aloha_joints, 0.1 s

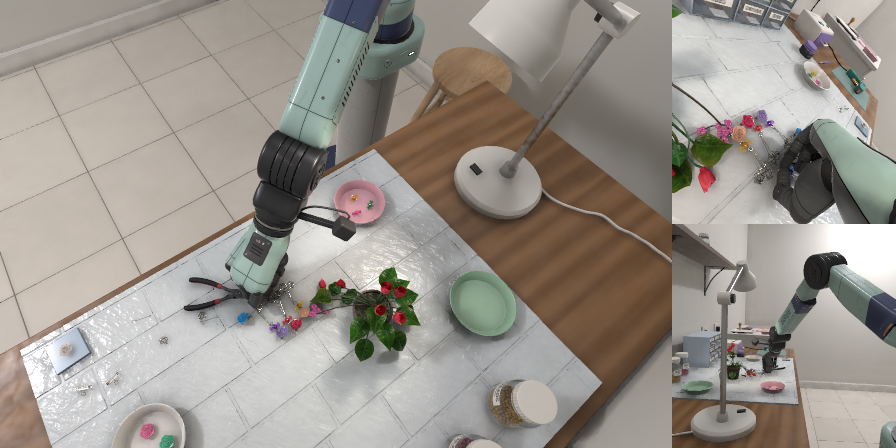R joints 43 57 -18 73 12 16 10, 441 -589 -2, 0 0 -100, 38 -93 0, 0, tips 17 39 107, 19 52 108, 6 43 74, -10 40 66, -21 39 60. Camera 660 -637 606, -37 31 -88, 59 81 4
[0.745, 0.990, -0.317, 1.275, 0.205, 0.286, 0.167, 0.00, 0.017, 0.039, 0.107, 0.019, 0.052, 0.108, 0.006, 0.043, 0.074, -0.010, 0.040, 0.066, -0.021, 0.039, 0.060]

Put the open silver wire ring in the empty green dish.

[0.744, 0.990, -0.317, 1.275, 0.205, 0.285, 0.167, 0.00, 0.018, 0.042, 0.104, 0.020, 0.048, 0.105, 0.006, 0.043, 0.071, -0.010, 0.040, 0.063, -0.021, 0.039, 0.057]
